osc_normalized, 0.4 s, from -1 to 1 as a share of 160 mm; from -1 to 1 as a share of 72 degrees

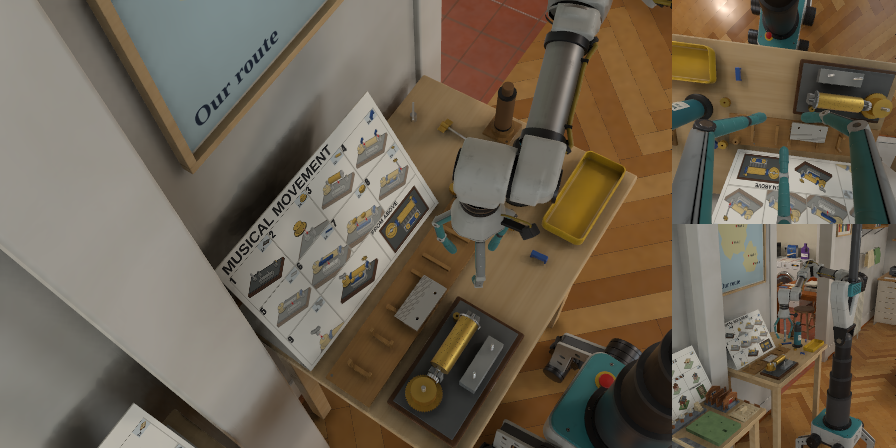R 382 90 954, 0 0 -100, 34 94 0, 61, tips 0 -37 200, 32 18 200, -32 19 200. Base. Camera 124 563 2134, 37 -29 -88, -77 -63 -12

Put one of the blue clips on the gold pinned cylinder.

[0.135, -0.454, 0.204, 0.000, -0.003, 0.553, 0.30, 0.000, 0.000, 0.000, 0.000, 0.000, 0.000, 0.000, 0.000, 0.000, 0.000, 0.000, 0.000]
